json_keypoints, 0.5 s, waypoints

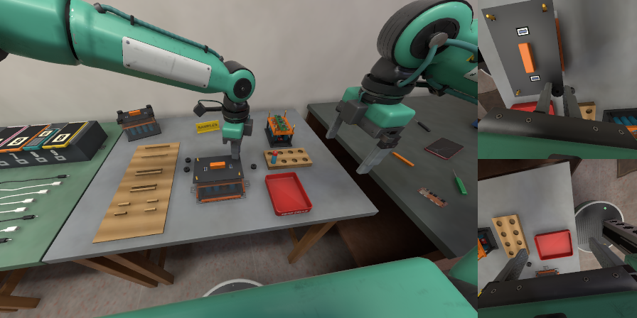R 372 -297 215, -1 0 -100, -100 0 1, 110. L 500 -58 122, 0 0 -100, 95 -32 0, 21. Base. Head -8 45. Camera 135 -14 457, 70 -10 -71, -14 -99 0
{"right": {"points": [372.8, -296.2, 335.0, 437.2, -296.6, 214.7, 307.2, -296.7, 215.4]}, "left": {"points": [500.1, -58.2, 241.9, 519.2, -64.4, 121.8, 480.8, -51.3, 121.9]}, "base": [0.0, 0.0, 0.000], "head": [-0.144, 0.779]}

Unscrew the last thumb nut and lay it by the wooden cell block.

{"right": {"points": [372.8, -296.2, 335.0, 437.2, -296.6, 214.6, 307.2, -296.7, 215.3]}, "left": {"points": [505.1, -62.1, 272.9, 512.1, -68.6, 152.8, 497.7, -54.2, 152.9]}, "base": [0.2, 0.1, 0.000], "head": [-0.142, 0.779]}
